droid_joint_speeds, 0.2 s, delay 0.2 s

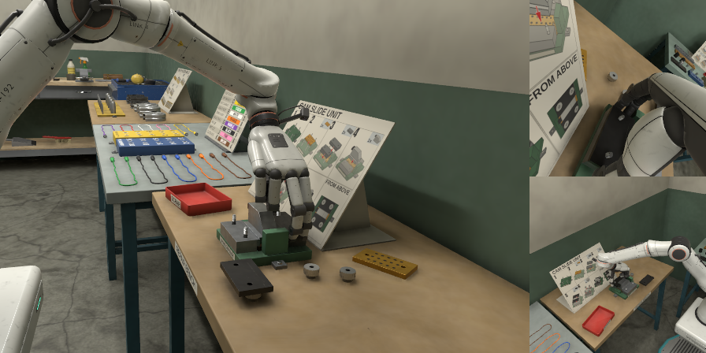R joints -28 37 77 -65 102 92, 650 171 57, 0 1 -100, 6 -100 -1, 107, tips 22 3 177, 33 131 178, 9 131 178, -14 57 94, -30 55 84. Torso joints 457. Base. Camera 316 -655 389, 32 91 -26, 95 -32 4

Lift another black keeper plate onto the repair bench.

[0.00, 0.00, -0.01, 0.00, 0.01, -0.01, 0.36, 0.002, 0.081, -0.011, -0.005, -0.038, -0.001, 0.000, -0.040, -0.007, 0.000, -0.001, -0.012, 0.002, 0.003, -0.008, 0.000, 0.000, 0.000, 0.00]
